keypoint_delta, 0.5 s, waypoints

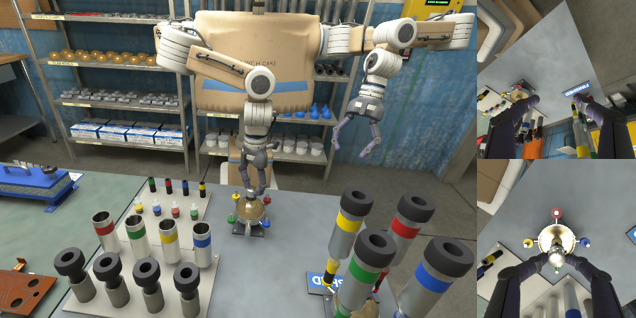R 51 470 581, -1 100 0, 58 1 -82, 23, tips 0 -20 146, 0 19 146. L 327 357 622, -21 94 -28, 79 0 -61, 54, tips 0 36 146, 0 -35 147. Base. Camera 1357, 1 54 84, 100 -3 0

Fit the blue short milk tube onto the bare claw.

R500499500516500492486499508t500526488i500464481 L501500500504500497497500503t500501500i500500500 B500500500
